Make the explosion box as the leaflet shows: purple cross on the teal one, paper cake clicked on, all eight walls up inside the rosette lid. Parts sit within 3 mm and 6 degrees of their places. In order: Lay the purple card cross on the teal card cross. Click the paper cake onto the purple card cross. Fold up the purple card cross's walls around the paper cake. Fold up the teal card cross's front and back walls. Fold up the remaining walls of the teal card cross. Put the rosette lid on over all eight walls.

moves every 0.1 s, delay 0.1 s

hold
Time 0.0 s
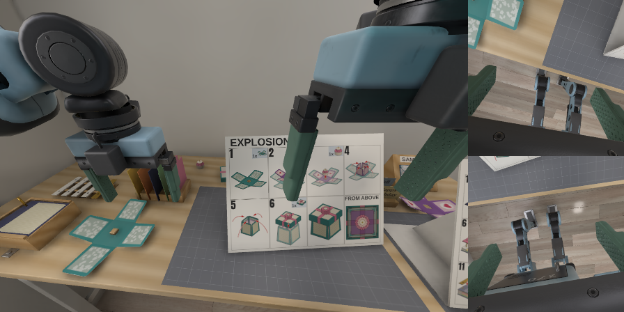C531 R530528279500600500600500501110e602500271 L459553299499600499600501501110e389512269 E500532

E496505
E489516
E484523
E487519
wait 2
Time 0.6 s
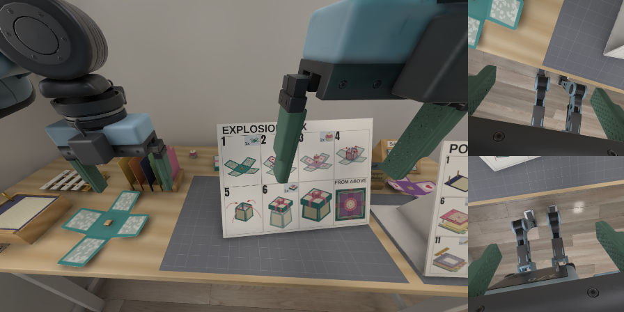C536 R527527281500600500600500506110e599499277 L455552298499600499600501507110e387510264 E497536

hold
hold
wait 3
R500496500e496506508 L500496500e500505504
R500489499e492509516 L500489500e500506507
R500483500e490505517 L500483500e501502508
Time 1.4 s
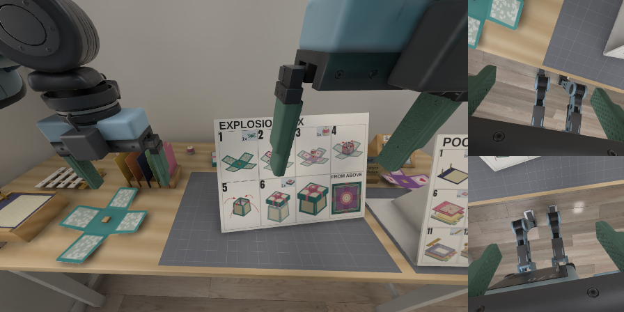C536 R527526282500600500600500507110e598500280 L454551298499600499600501507110e387511264 E496537

R500477500501500500500e491496511 L500477500501500500500e502496507
R500473499e493485503 L500472499e504492506
R500473499e497479498 L500473499e504490504
R500476499e499477496 L500476500e504488503
R500477500e500477495 L500477500e503486501
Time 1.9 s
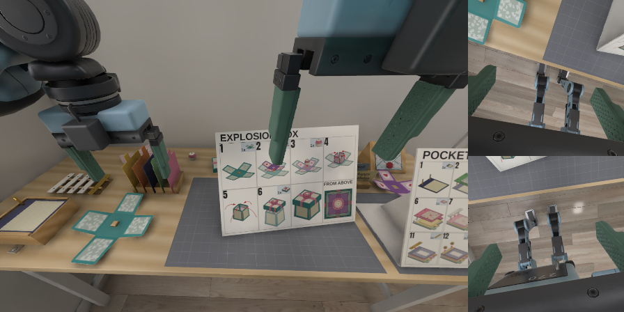C536 R526524284500600501600500507110e594507287 L454549301500600500600500507110e388520270 E496537

R500480500e501479496 L500480500e503486500
R500479499e500479496 L500479500e503486500
R500479500501500500500e501478495 L500479500e503485499
R500479500e501478495 L500479499e504485499
R500481501e501479495 L500481500e504486499
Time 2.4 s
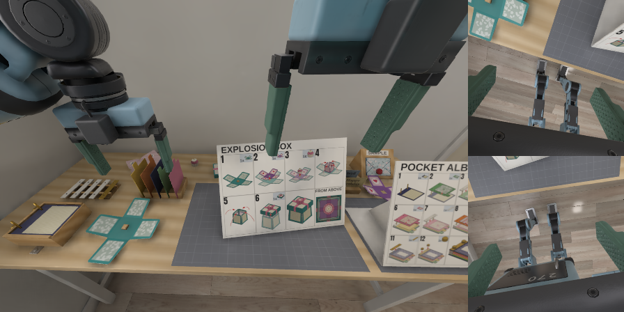C536 R526525289500600502600500507110e593508289 L454550305500600500600500507110e389525275 E496537

R500485501499500500500e502481494 L500486501e504489498
R500493502e502489496 L500494501499500500500e504497499
R500500503499500500500 L500501501e503505502
Le502507503
hold
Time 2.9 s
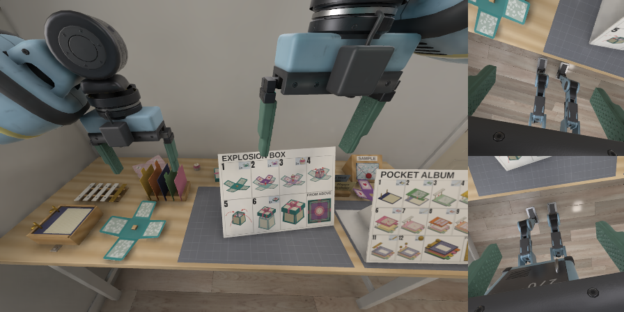C536 R525531296500600500600500507110e594512293 L453556312500600499600500507110e391534281 E496537

L500496500
L500499499
R501500500500501500460 L500500500500500500460
R504500501500503500460e506496495 L499499500500503500460e499495498
R510501503500506500460e513494491 L497499499500506500460e497492496
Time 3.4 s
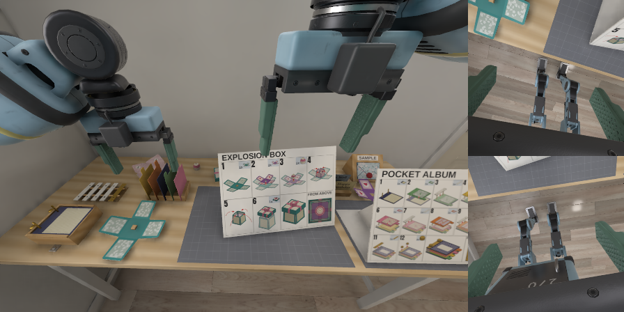C536 R526530296500600500600500506102e594512293 L453555312500600499600500507102e391534281 E496537

R517501504500510500500e520493486 L496499497500510500460e494490493
R523503506500514500500e525493482 L495500496500514500463e493490492
R526503508500516500500e527491479 L494499497501516500500e492489492
R527503508500517500500e526490476 L494499497501517500500e492490491
R527503508500517500500e525491475 L493499497500517500500e493490490
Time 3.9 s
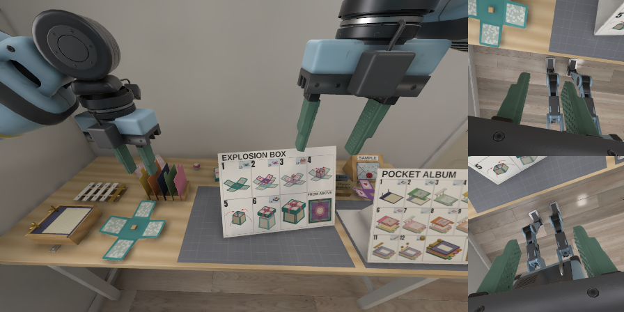C536 R536532299500600500599500485062e605508285 L451555310500600500599500486036e388529277 E496537

R527503508500516500500e522498480 L493500497500517500500e494491490
R527503508500516500500e519503485 L493499497500517500500e494490490
R527504508500517500500 L494500497500517500500e493492491
R527503508501517500500 L494499497500516500500e495491492
R526504508500516500500 L494499497500515500500e493491491
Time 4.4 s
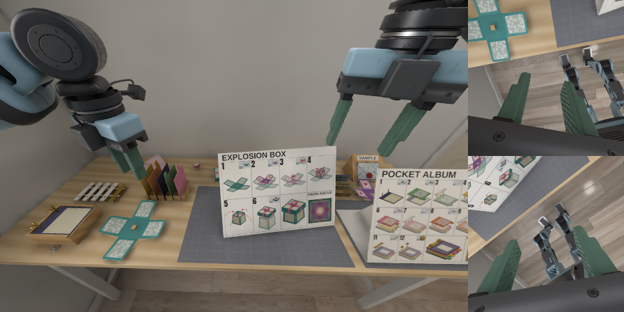C536 R551534304500600500589500455062e617507275 L447555309500600500589500455036e384524272 E496537

R522503507500514500500 L494499497501514500500e494493492
R517502505500511500500 L495500497501512500500e496497495
R512502503500507500500 L497501498500507500500e498500496
R507501503500504499500 L498500500499504500500
L499499500
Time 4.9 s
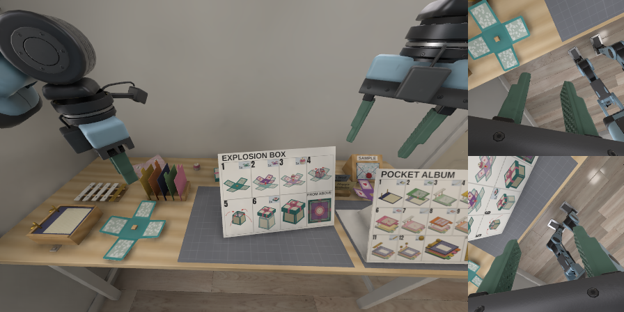C536 R562536307499600500576500435062e623511271 L445556307500600500576500435036e381522269 E496537

R500499500
hold
hold
E495503
E477520
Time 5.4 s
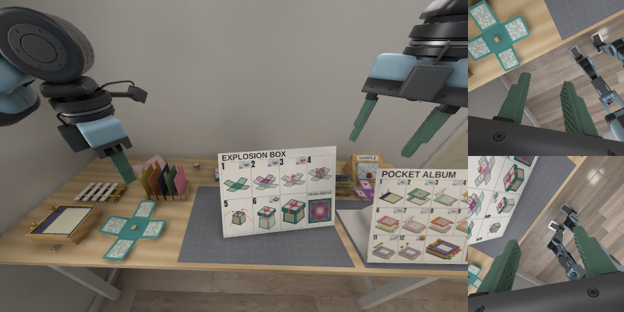C536 R562536307500600500575500434062e623511271 L444555307500600500575500434036e381522268 E496537

E451543
E432560
E434558
E456539
hold
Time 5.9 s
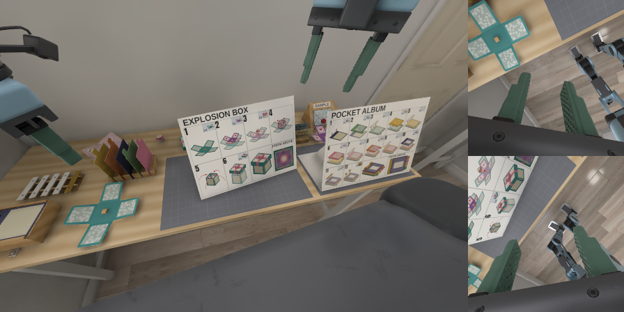C550 R539531324500600500590500456062e607506305 L425550292500600500590500457036e374517238 E481550

hold
hold
hold
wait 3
B501498500
B504494499
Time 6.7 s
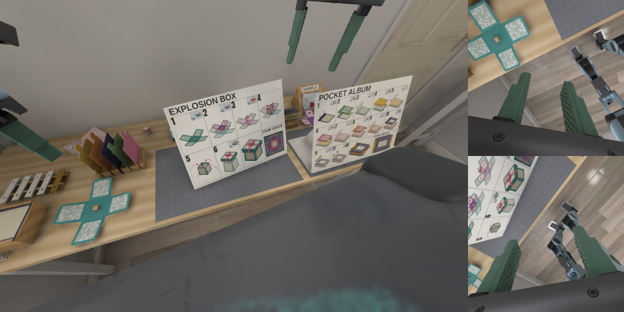C552 R534530326500600500592500461062e604505310 L422549289500600500592500461036e374516233 E478553

B506491498
B509487497
B511483496
B513480495
B515478495
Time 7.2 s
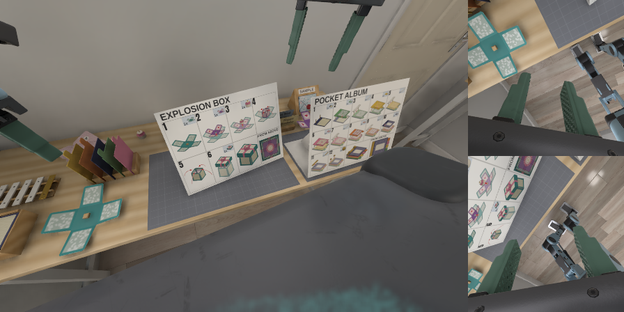C552 R534530326501600500592500461062e603505310 L422549289500600500592500461036e374516231 E478553

B517475495
B519472494
B520469493
B521467493
B522465492
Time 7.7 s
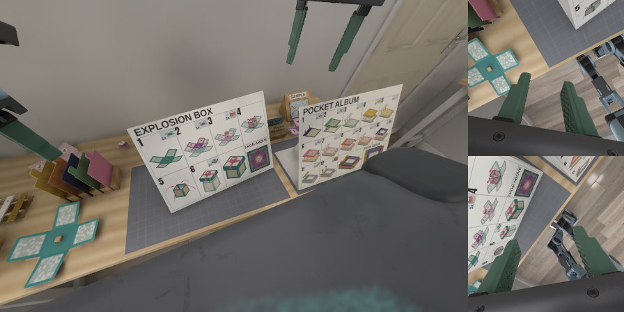C552 R534530326500600500592500461062e602505309 L422549289500600500592500461036e373516231 E478553

B524464492
B524463492
B525463492
B525462491
B525462491
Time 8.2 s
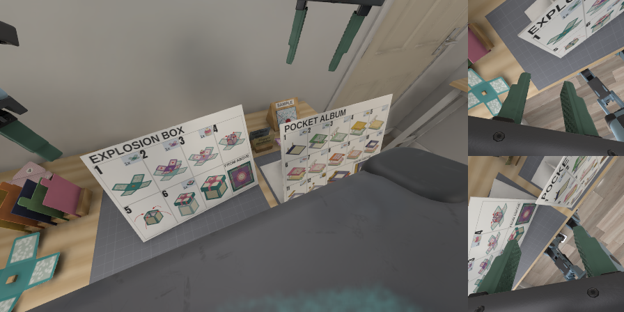C552 R534530326500600500592500461062e602505309 L422549289500600500592500461036e373516230 E478553

B525462492
B524463492
B524464492
B523465492
B522467493
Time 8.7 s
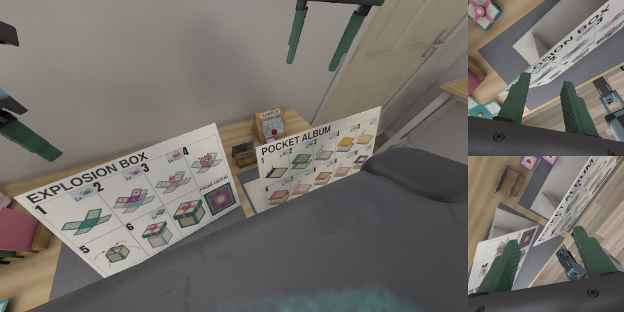C552 R534530326500600500592500461062e602505309 L422549289500600500592500461036e373516230 E478553

B520469493
B519471494
B517474494
B515477495
B513480495
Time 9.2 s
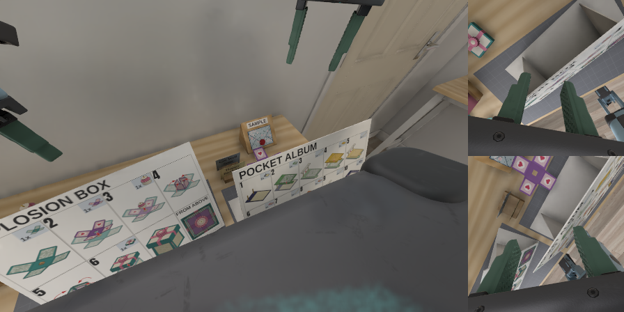C552 R534530326500600500592500461062e602505309 L422549289500600500592500461036e373516231 E478553

B511483496
B509486497
B507490498
B505493499
hold
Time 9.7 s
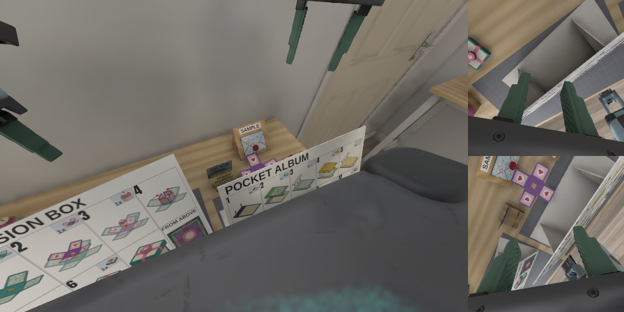C552 R534530326500600500592500461062e603505310 L422549289500600500592500461036e374516232 E478553

hold
hold
R498507499500502500500
R496517501500504500500
R493531502500507500500
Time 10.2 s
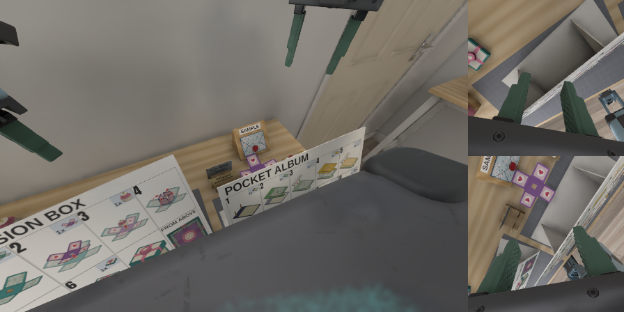C552 R534532326500600500591500459062e604506311 L422549289500600500592500461036e374516233 E478553

R489542501500509500500
R487548500500511500500e499513507
R486549500500512500500e498512507
R487550501500512500500e495514509
R487551501500511500500e493515510
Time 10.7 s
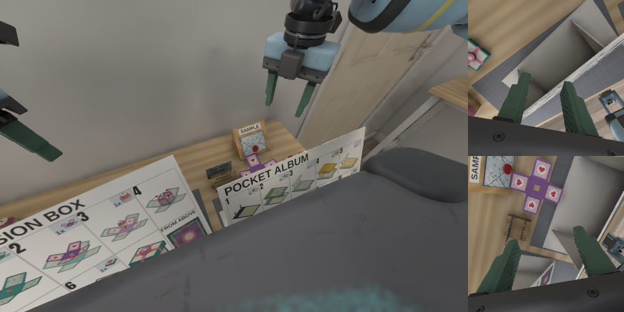C552 R527556326501600500581499442062e603512314 L422549289500600500592500461036e374516233 E478553

R487550501500511501500e491515510
R487550501500512501500e490516511
R487549501500512501500e488515510
R487551500500511500500
R487550501501511500500
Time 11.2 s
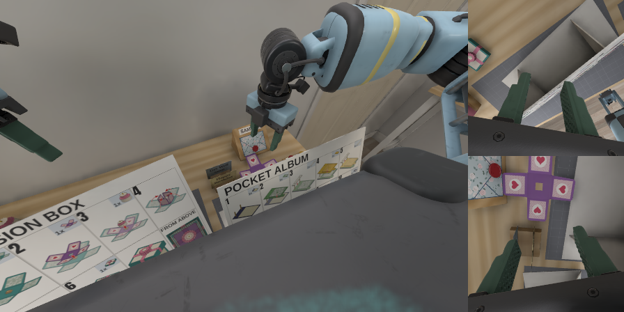C552 R520584327500600500567499425062e598521320 L422549289500600500592500461036e374516233 E478553

R487550501500512500500
R487549501500512500500
R487549501500511501500e481520509
R488544501501510501500
R490537500501508500500
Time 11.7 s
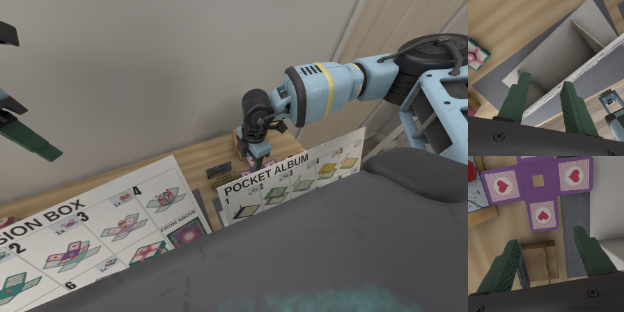C552 R513612327500600500549499413062e588532326 L422549289500600500592500461036e374516233 E478553

R493526500500506500500
R496515501500504501500
R499507500
hold
hold
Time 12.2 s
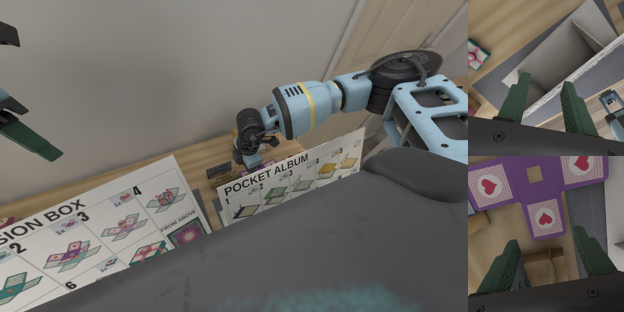C552 R510623327500600500542500409062e582539328 L422550289500600500592500461036e374516233 E478553

hold
hold
hold
R500499501
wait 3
R500505499
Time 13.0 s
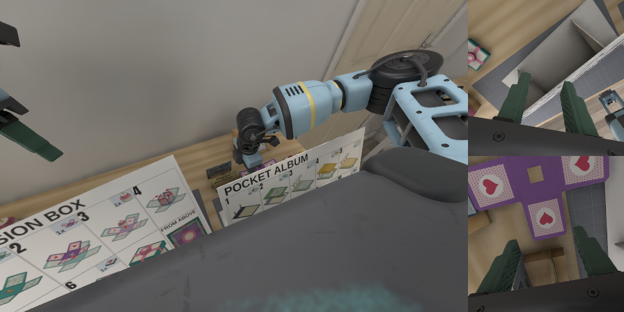C552 R510622327500600500542500409062e583539328 L422550289500600500592500461036e374516233 E478553

R500510499
R500516499
R500519499
R500517499
R501513500
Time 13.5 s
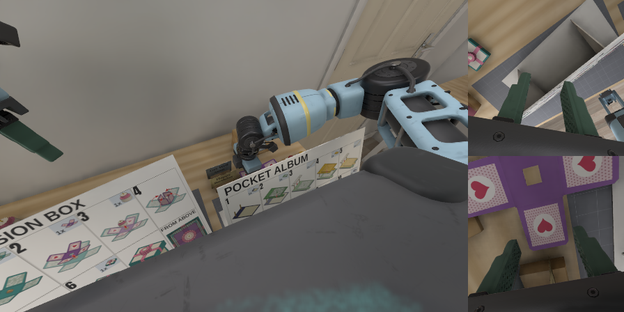C552 R510630327500600500542500409062e581543328 L422550289500600500592500461036e374516233 E478553

R501509501
R501505500
R500502500
hold
hold
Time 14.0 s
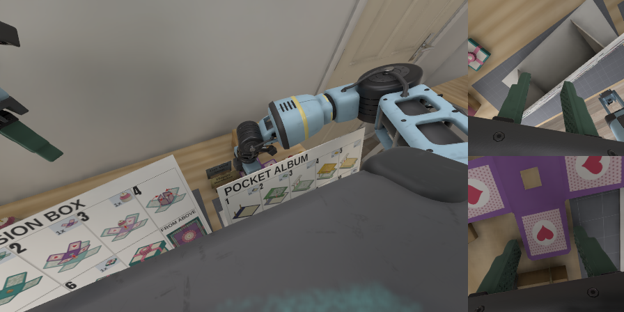C552 R511633327500600500542500409062e581545328 L422550289500600500592500461036e374516233 E478553

R500500500500500500496
hold
hold
R500500500500500500496
hold
R500500500500500500496
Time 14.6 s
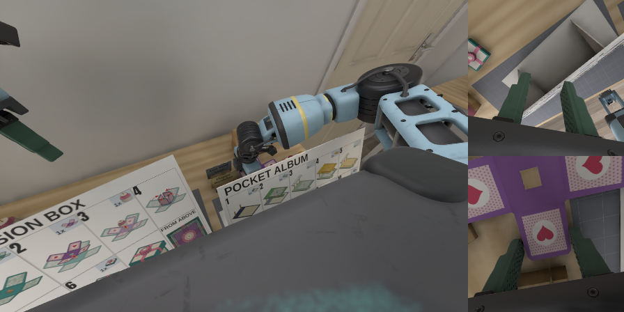C552 R511633327500600500542500409054e581545328 L422550289500600500592500461036e374516233 E478553

hold
R500500500500500500497
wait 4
R500492500e499492501 L493504499
R500483500 L485509498
R499470501 L472515496
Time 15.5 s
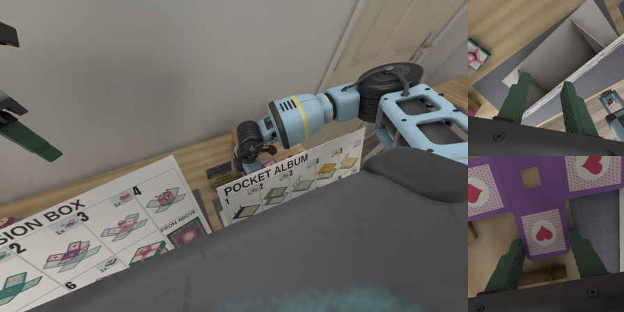C552 R511632327500600500542500409051e581543328 L421550289500600500592500461036e373516232 E478553

R498459503 L462520495500499500500
R498452504 L456524494
R498448505500499500500 L455526494
R499449504501497500500e505473495 L455526494500499501500e489514473
R500452503501495500500e505474495 L455525494e492512474
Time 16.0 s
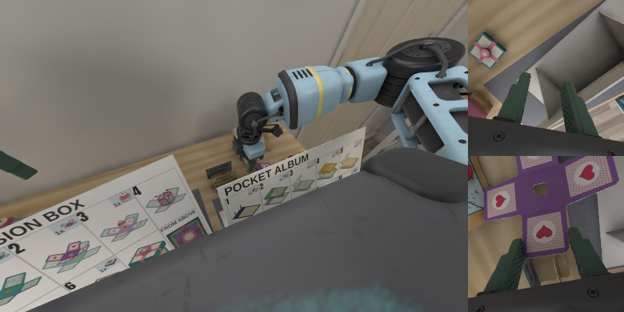C552 R510609328500600500542500409051e585533327 L401561286500600500592499461036e367526220 E478553

R503456502500492500500 L454524494e494512478
R505462500500489500500 L454526494500499500500
R506466500500485500500 L455525495
R508470499500483499500 L455526494500499501500
R509470498500482499500 L455524494
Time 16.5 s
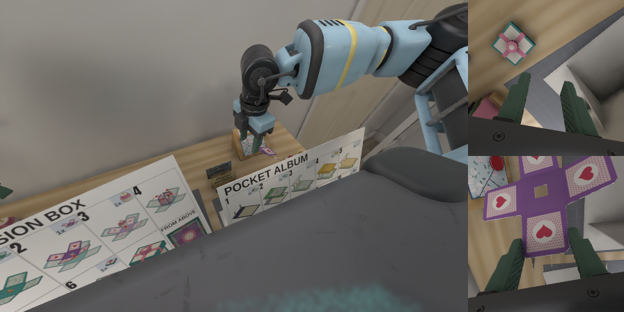C552 R512587329500600500558500418050e589522324 L376576283501600499593499463036e364533208 E478553

R509471498500482500500 L455525494
R509471498500482500500 L454525494500499500500
R509472498500482500500 L455525494
R509471499500481500500 L455525494501499501500e499504500
R509471498500481500500e506490494 L456526494501499501500e499503504
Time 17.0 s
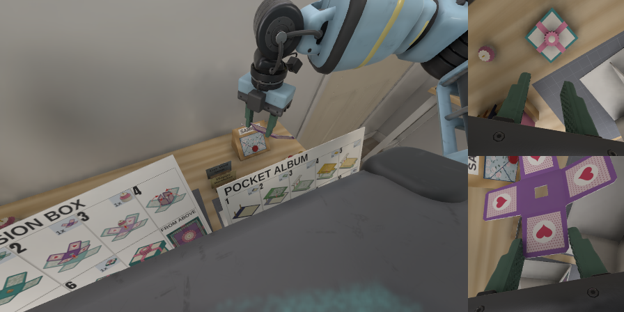C552 R517570328500600501582501443050e594518321 L351590280501600500593499464036e363539203 E478553

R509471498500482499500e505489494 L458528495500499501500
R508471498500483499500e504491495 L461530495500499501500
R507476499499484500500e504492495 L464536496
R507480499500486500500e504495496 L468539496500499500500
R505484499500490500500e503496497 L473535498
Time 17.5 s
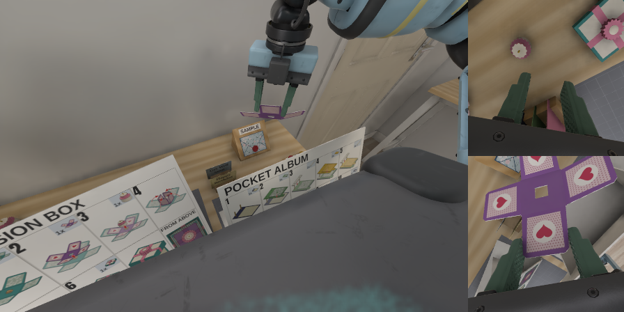C552 R522555327500600500596500474050e597513317 L328606276500600500594500466036e363542208 E478553

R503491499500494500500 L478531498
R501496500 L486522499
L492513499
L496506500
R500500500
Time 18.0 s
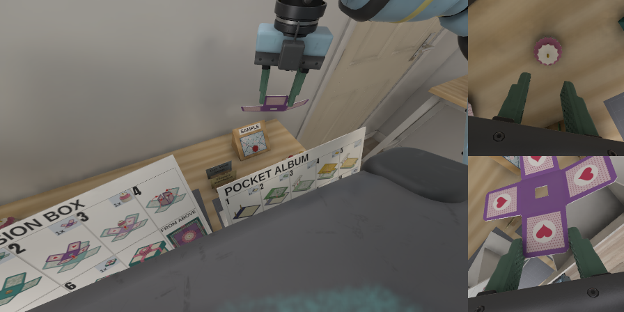C552 R523550327500600500599500484050e598511316 L318621275500600500594500466036e365548216 E478553

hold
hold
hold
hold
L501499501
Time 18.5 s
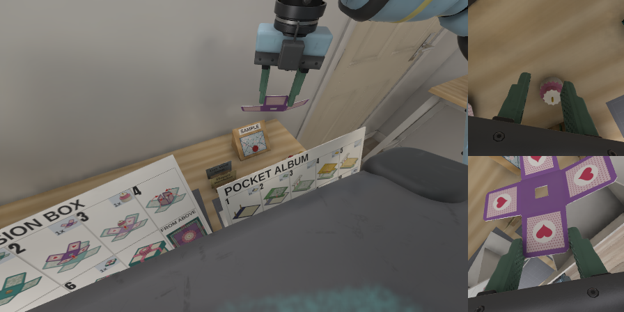C552 R523550327500600500599500484050e598511316 L318621275500600500594500467036e365549216 E478553

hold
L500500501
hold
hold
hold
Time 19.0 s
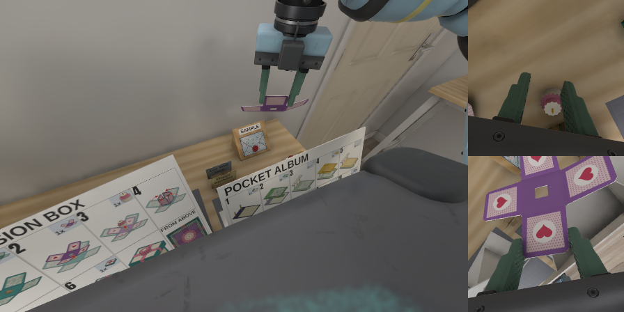C552 R523550327500600500599500484050e598511316 L318621275500600500594500467036e365549217 E478553

L501500498498499501500
L501501495496499502500
L501501490492500503500
L501501486488500504500
L502501485486500505500
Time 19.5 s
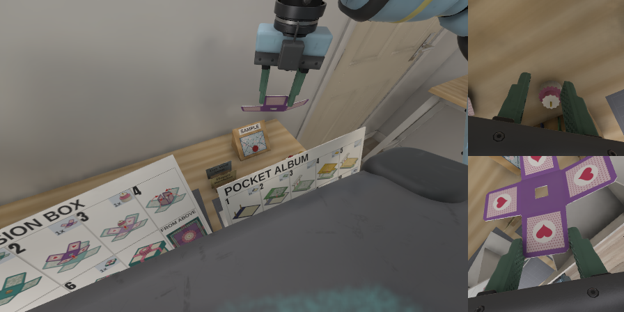C552 R523550327500600500599500484050e598511317 L318621272497600491594500467036e365548217 E478553

L502502484486500505500
L501501485488500504500
L501501488490500504500
L501501492493500503500
L501500496495500501500
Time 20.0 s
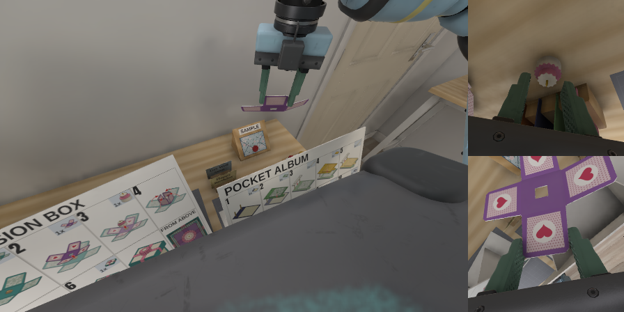C552 R523550327500600500599500484050e598511317 L319622265489594469594501467036e366548219 E478553

L500500498
hold
hold
hold
L500505498
L500511496
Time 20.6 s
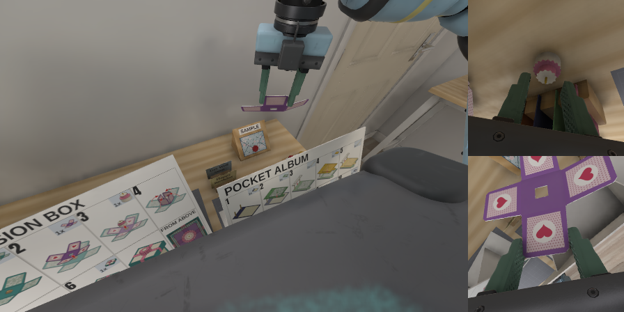C552 R523550327500600500599500484050e598511316 L319622264488593466594500467036e366548220 E478553

L499513495
L498512496
L499509497
L500506498
hold
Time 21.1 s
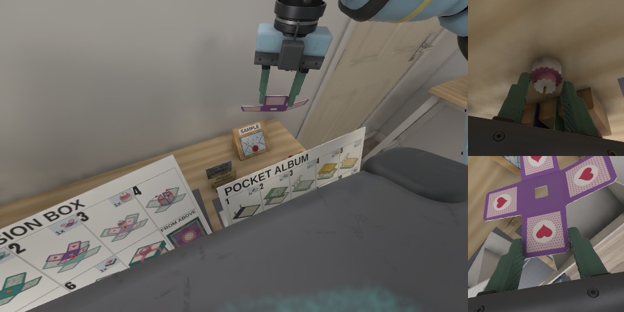C552 R523550327500600500599500484050e598511316 L319628262488593466594500467036e366551220 E478553

hold
L500500500500500500496
hold
L500500500500500500496
hold
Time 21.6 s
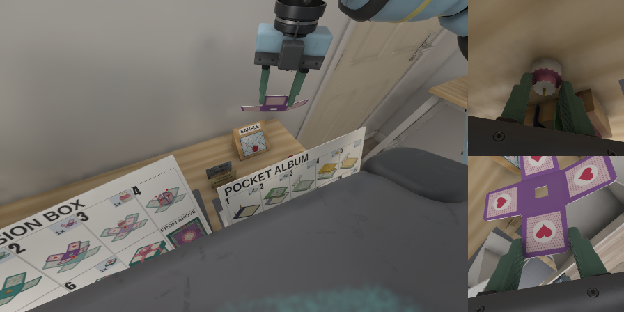C552 R523550327500600500599500484050e598511316 L319629261488593466594500467032e366551219 E478553

L500500500500500500496
hold
L500500500500500500496
hold
hold
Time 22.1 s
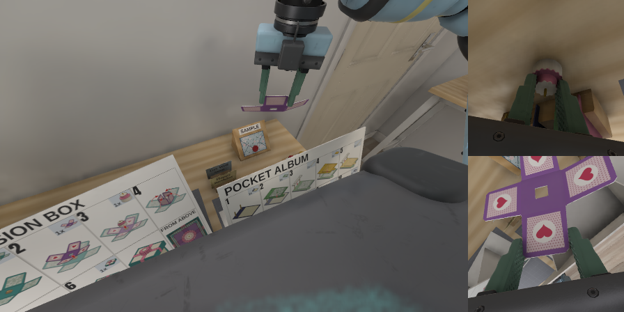C552 R523550327500600500599500484050e598511316 L319629261488593466594500467023e366551219 E478553

R501496500500498500500 L501493502
R501490500500496500500 L502484505
R502483500500494500500 L504472508
R503477499500492500500 L506462508e498480496
R504474499500491500500 L508454505
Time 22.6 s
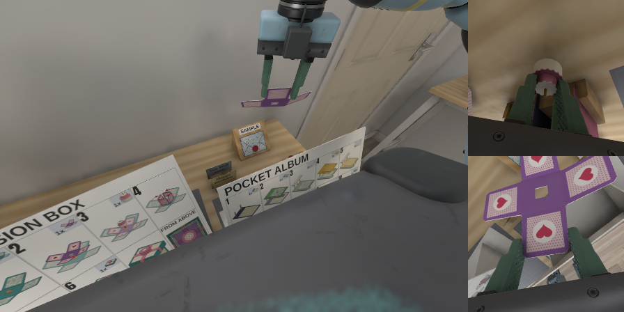C552 R524544327500600500600500491050e598510316 L320619264488593466594500467023e366549219 E478553

R504474500500490500500 L510451502
R504476500500491499500 L511450502
R503479500500493500500 L511450502500501500500
R502486500500495500500 L515452502500502500500
R501491499500496500500 L520454502500504499500
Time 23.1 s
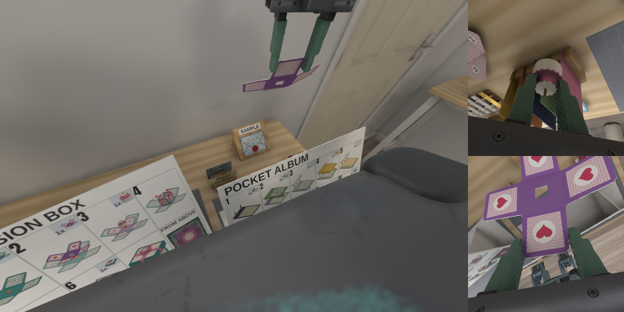C552 R526531327500600500600500507050e596506315 L326592265487594467594501466023e364538213 E478553

R501496500 L525457503500506499500e500483492
L529460503500508499500
L533463502501509499500
R500500500 L536465503501511499500e501484491
Re500500500 L538467504500512499500e503477496
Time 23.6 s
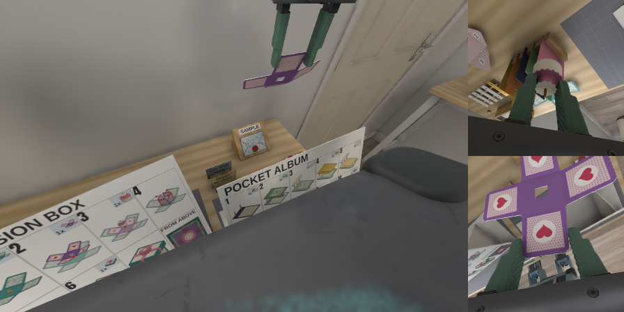C552 R526530327500600500600500509050e596506315 L341570267484594470588500453023e364530208 E478553

Re500500500 L540469505500511499500e505474499
L542474508500510500500e506476503
L543479511500510500500e507478508
Re501497498 L545485514500510499500e508479513
L546490516500509499500e509481517
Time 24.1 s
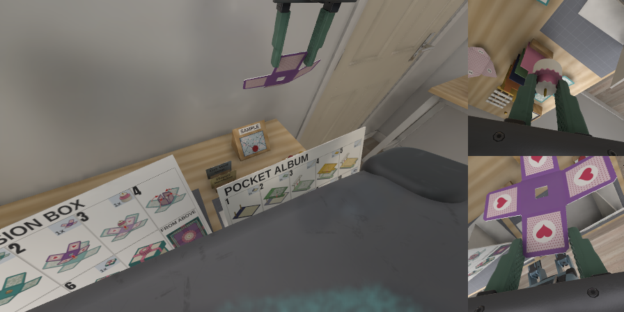C552 R526530327500600500600500509050e596505315 L364555271477594474576501435023e367517208 E478553

L547494518500509500500e511480520
R500501500 L548498520500509500500e514480525
L549496521500508500500e516481528
L549498520499508500500e517485531
L548498520499508500500e518487531
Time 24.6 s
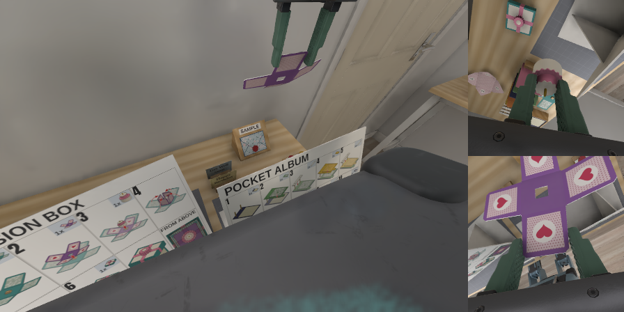C552 R526530326500600500600500509050e596505314 L390552281473594478564501423023e373506220 E478553

L547498519500508500500e520488531
L543498518500507500500e520490528
L536498515500506499500e519492524
L525499510500505500500
L515499506500503500500
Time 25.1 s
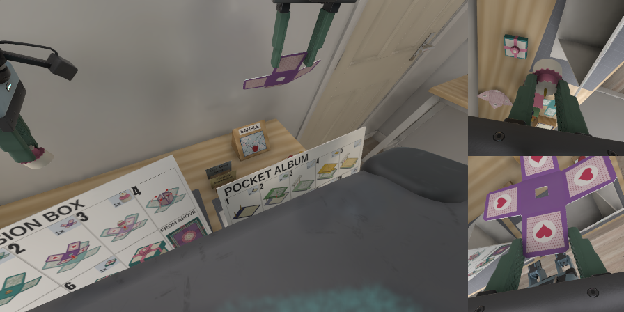C552 R526530326500600500600500509050e596505314 L413551291470593481553500415023e384500237 E478553

L506500503
L501500501
hold
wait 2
B499502500
B498504501
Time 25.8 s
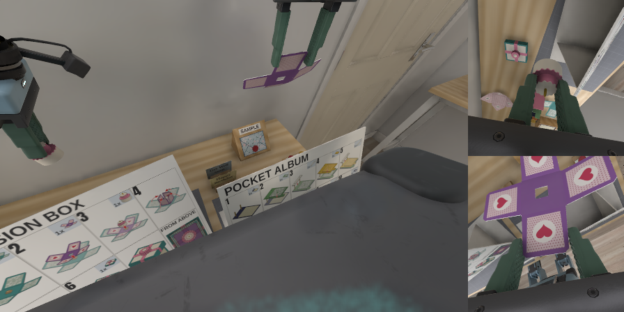C552 R526530326500600500600500509050e596505314 L416551292469593482552500415023e386499240 E478553

B497506501
B497509501
B496511502
B494513502
B493516502
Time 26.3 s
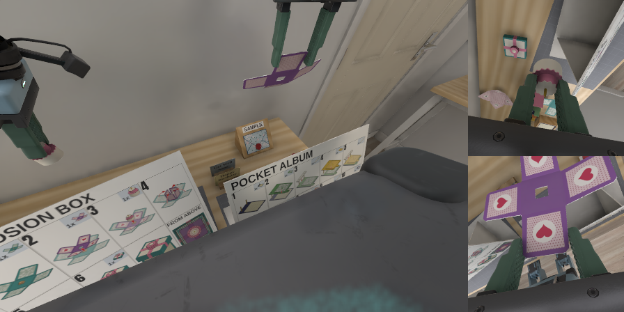C552 R526530326500600500600500509050e597505315 L416551292469593481552500415023e387499240 E478553

B493518502
B492519503
B491521504
B490523504
B489525503
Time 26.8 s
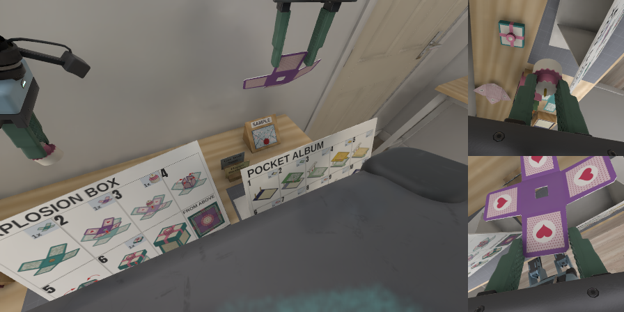C552 R526530326500600500600500509050e597505315 L416551292469593481552500415023e387499240 E478553

B488527504
B488528504
B487529504
B487531505
B486533505
